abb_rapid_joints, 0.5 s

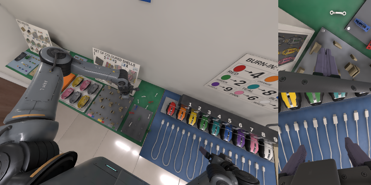R joints -16 -8 28 138 38 -106 -65, 296 -403 147, 34 0 -94, 0 -100 0, 94. L joints 87 40 -122 102 -57 -9 -98, 432 235 54, 0 0 -100, -93 -38 0, 1. Torso joints 505. Base. Head 25 66. Camera 214 25 795, 37 17 -91, 42 -91 0
T_ROB_R: MoveAbsJ [-15.9,-8.4,27.8,138.4,38.1,-106.2,-64.6], vmax, fine, tool0;
T_ROB_R: g_MoveTo 94.0;
T_ROB_L: MoveAbsJ [87.3,39.7,-122.3,101.7,-56.8,-8.6,-97.8], vmax, fine, tool0;
T_ROB_L: g_MoveTo 1.4;
Set_torso [504.6];
Set_base [0.0,0.0,0.0];
Set_head [25.0,65.9];

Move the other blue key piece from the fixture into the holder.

T_ROB_R: MoveAbsJ [-16.0,-8.4,27.8,138.4,38.1,-106.2,-64.5], vmax, fine, tool0;
T_ROB_L: MoveAbsJ [86.1,38.9,-116.4,105.3,-62.7,-10.4,-60.4], vmax, fine, tool0;
T_ROB_L: g_MoveTo 0.3;
Set_base [0.0,0.1,0.0];
Set_head [24.8,65.9];
